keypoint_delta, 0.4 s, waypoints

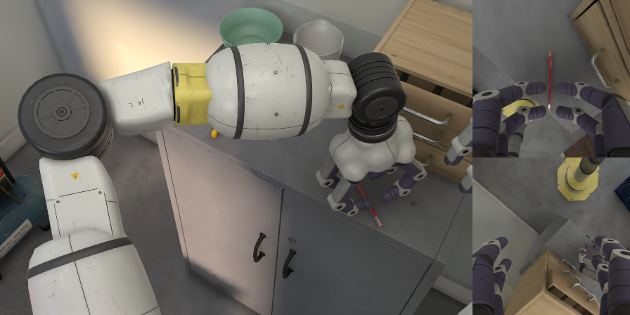R 482 736 544, 0 100 0, -98 0 -18, 202, tips 29 -117 235, 29 116 235, -29 116 235, -29 -116 235. L 263 945 614, 17 98 5, 94 -17 29, 21, tips 29 23 211, 29 -23 211, -29 -23 211, -29 23 211. Camera 985, -2 80 60, 100 2 0

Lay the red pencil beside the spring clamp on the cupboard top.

R500500500i500500500m500500500r500500500 L501535502505499501496500499t500500499i500499500m500499500r500500500
